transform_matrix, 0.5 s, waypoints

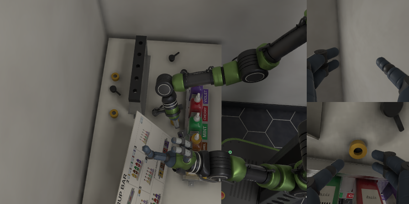R 492 -17 64, -11 -12 -99, 51 -86 5, 46, tips 0 -32 145, 12 31 146, -12 32 146. L 462 323 691, 45 12 88, 85 23 -47, 63, tips 0 41 146, 12 -40 147, -12 -40 146. Base. Camera 393 579 1548, 13 -39 -91, -96 -29 -1
right matrix: 0.856 0.506 -0.109 0.492 0.494 -0.861 -0.122 -0.017 -0.156 0.051 -0.986 0.064; gripper: 0.046; thumb: 0.000 -0.032 0.145; index: 0.012 0.031 0.146; middle: -0.012 0.032 0.146
left matrix: 0.259 0.853 0.453 0.462 -0.966 0.228 0.123 0.323 0.001 -0.469 0.883 0.691; gripper: 0.063; thumb: 0.000 0.041 0.146; index: 0.012 -0.040 0.147; middle: -0.012 -0.040 0.146
base: 0.000 0.000 0.000

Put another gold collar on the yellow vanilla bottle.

right matrix: 0.851 0.513 -0.109 0.493 0.501 -0.857 -0.124 -0.017 -0.157 0.051 -0.986 0.019; gripper: 0.047; middle: -0.012 0.031 0.146
left matrix: 0.259 0.852 0.454 0.462 -0.966 0.228 0.123 0.323 0.002 -0.470 0.882 0.691; middle: -0.012 -0.039 0.146
